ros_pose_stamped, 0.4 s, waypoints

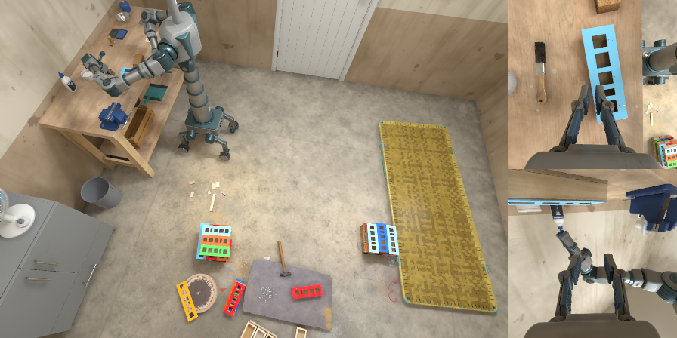R 399 133 974, 76 65 -5, -65 76 0, 40. L 551 154 961, -3 -43 -90, -100 8 0, 10. Base. Camera -755 1325 2316, 9 -42 -90, -98 -21 0
right_pose: {position: {x: 0.3991, y: 0.1332, z: 0.9738}, orientation: {x: -0.250, y: 0.679, z: 0.238, w: 0.648}}
right_gripper: {position: 0.0400}
left_pose: {position: {x: 0.5507, y: 0.1541, z: 0.9606}, orientation: {x: 0.662, y: -0.716, z: 0.152, w: 0.162}}
left_gripper: {position: 0.0104}
base: {forward: 0.0000, left: 0.0000, turn_left: 0.000}

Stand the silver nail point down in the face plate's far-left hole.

finished: true
